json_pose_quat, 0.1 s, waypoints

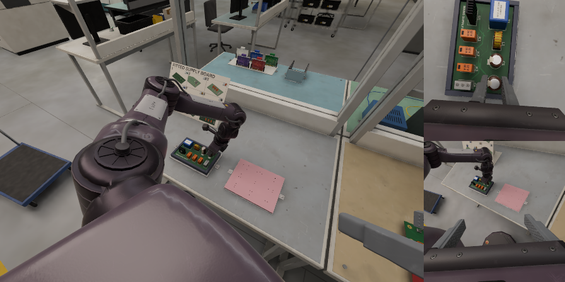R 302 -19 532, 21 64 -74, 83 -52 -22, 110. L 417 487 63, -16 37 -91, 93 38 0, 24. Base. Camera 102 63 742, 40 53 -75, 79 -61 0
{"right": {"position": [0.302, -0.019, 0.532], "rotation": [0.258, -0.833, -0.418, -0.255], "gripper": 0.110}, "left": {"position": [0.417, 0.487, 0.063], "rotation": [0.173, -0.545, -0.812, -0.114], "gripper": 0.024}, "base": [0.000, 0.000, 0.000]}

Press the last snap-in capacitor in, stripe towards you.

{"right": {"position": [0.303, -0.019, 0.532]}, "left": {"position": [0.419, 0.487, 0.062], "rotation": [0.172, -0.548, -0.811, -0.115], "gripper": 0.000}}
